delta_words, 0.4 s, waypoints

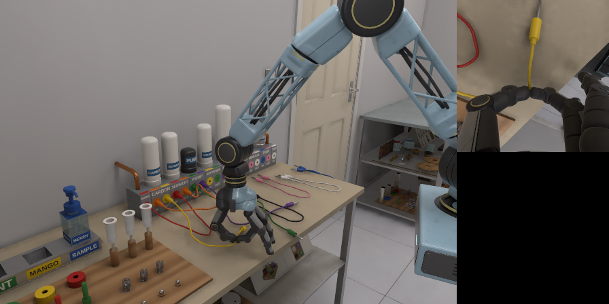R 29 577 875, 5 100 -7, 98 -6 -19, 0, tips 0 -16 158, 30 95 176, 0 3 160, -30 94 176. Base. Camera 1415, 0 33 95, 100 0 0

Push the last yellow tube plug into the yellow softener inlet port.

R left 6 down 23 near 10 tipaway 0 open 26t500490499i500524486m500522500r500528483 B500500500
